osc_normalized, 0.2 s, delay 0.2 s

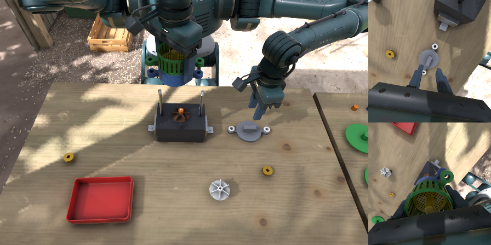R 391 -9 260, 1 0 -100, -71 -71 -1, 78. L 396 217 111, 0 0 -100, -99 -16 0, 32. Base. Camera 822 7 640, -58 1 -81, -1 100 2

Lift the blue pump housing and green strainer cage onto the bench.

[-0.001, -0.284, -0.069, 0.000, 0.000, 0.000, -0.23, -0.006, -0.255, 0.163, 0.002, -0.003, 0.162, 0.51, 0.000, 0.000, 0.000]
